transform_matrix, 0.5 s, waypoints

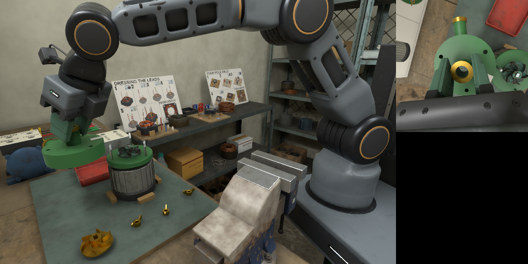R 664 -84 1127, 41 -29 -87, -60 -80 -1, 30. Base. Camera 546 368 1259, -26 -90 -34, -96 29 -2
matrix: 0.691 -0.597 0.407 0.664 -0.522 -0.802 -0.290 -0.084 0.500 -0.012 -0.866 1.127; gripper: 0.030
base: 0.000 0.000 0.000

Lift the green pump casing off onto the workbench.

matrix: 0.657 -0.645 0.391 0.690 -0.562 -0.764 -0.316 -0.069 0.503 -0.012 -0.864 1.012; gripper: 0.000
